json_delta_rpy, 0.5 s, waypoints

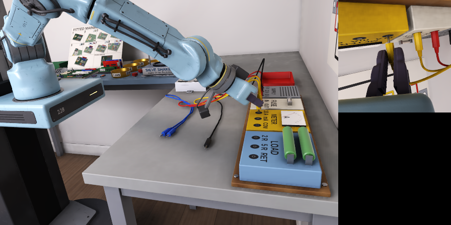R 778 -43 72, 67 38 -64, -50 87 0, 10. Base. Camera 814 -680 296, -35 87 -35, 94 33 -12

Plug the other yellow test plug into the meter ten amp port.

{"arm": {"position": {"x": -0.1, "y": 0.0, "z": -22.9}, "rotation": {"roll": 0.0, "pitch": 0.1, "yaw": 0.0}, "grip": 0.00}}
